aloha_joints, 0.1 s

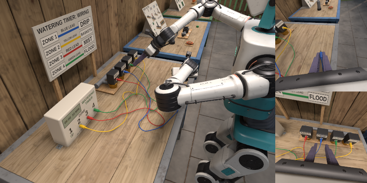R joints 108 14 -118 86 -114 54 81, 655 -39 154, 66 6 -74, 9 -100 0, 34. L joints 76 29 -96 122 -134 48 40, 395 -91 80, 29 -64 -71, -91 -41 0, 12. Torso joints 355. Base. Camera 187 876 691, 36 -72 -59, -89 -45 -1
[1.332, 0.508, -1.674, 2.128, -2.337, 0.836, 0.697, 0.10, 1.894, 0.245, -2.060, 1.504, -1.991, 0.942, 1.418, 0.27, 0.355, 0.000, 0.000, 0.000]

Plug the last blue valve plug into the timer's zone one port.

[1.328, 0.563, -1.665, 2.157, -2.341, 0.842, 0.703, 0.00, 1.893, 0.244, -2.059, 1.503, -1.990, 0.942, 1.417, 0.27, 0.355, 0.000, 0.000, 0.000]
